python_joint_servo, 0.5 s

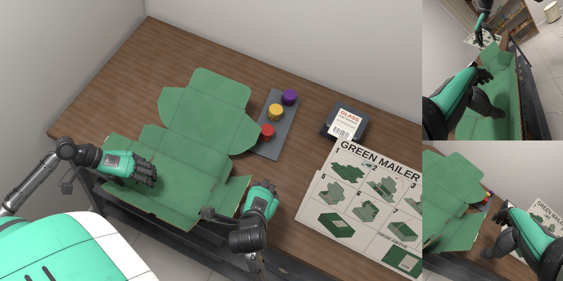R joints 20 34 -24 135 13 -84 40, 467 -138 146, 25 7 -97, 97 4 25, 78, tips 15 1 124, 21 93 125, 4 93 125, -13 94 121, -28 95 107. L joints -2 40 5 121 87 -71 -55, 399 180 84, 17 -32 -93, -30 88 -35, 83, tips 15 2 125, 21 -96 125, 4 -96 125, -13 -96 121, -28 -96 107. Torso joints 271. Base. Camera 39 -180 1124, 48 19 -85, 45 -89 5
right.servo_j([0.342, 0.602, -0.422, 2.364, 0.219, -1.466, 0.703])
right.gripper.move(0.078)
right.move_thumb(0.015, 0.001, 0.124)
right.move_index(0.021, 0.093, 0.125)
right.move_middle(0.004, 0.093, 0.125)
right.move_ring(-0.013, 0.094, 0.121)
right.move_little(-0.028, 0.095, 0.107)
left.servo_j([-0.034, 0.693, 0.082, 2.104, 1.519, -1.235, -0.964])
left.gripper.move(0.083)
left.move_thumb(0.015, 0.002, 0.125)
left.move_index(0.021, -0.096, 0.125)
left.move_middle(0.004, -0.096, 0.125)
left.move_ring(-0.013, -0.096, 0.121)
left.move_little(-0.028, -0.096, 0.107)
torso.move(0.271)
base.move(0.000, 0.000, 0.000)

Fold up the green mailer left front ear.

right.servo_j([0.668, 0.505, -0.490, 2.119, 0.719, -1.564, 0.291])
left.servo_j([-0.478, 0.281, 0.489, 2.057, 1.935, -1.227, -1.505])
left.gripper.move(0.084)
left.move_thumb(0.014, 0.003, 0.125)
left.move_ring(-0.013, -0.097, 0.121)
left.move_little(-0.028, -0.098, 0.107)
